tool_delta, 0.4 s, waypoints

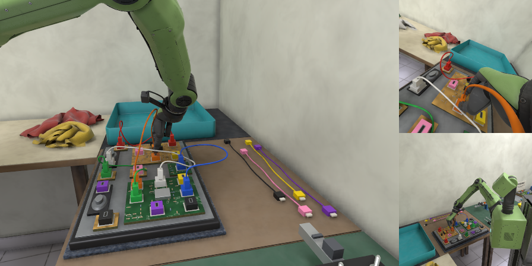R -130 282 721, -25 97 -2, -24 -4 97, 6, tips 16 32 124, 16 60 125, 6 45 63, -10 43 56. Base. Camera 359, 0 32 95, 100 1 0

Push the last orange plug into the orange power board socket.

R498499501497507511494t503536483i506465481r500500500 B500500500
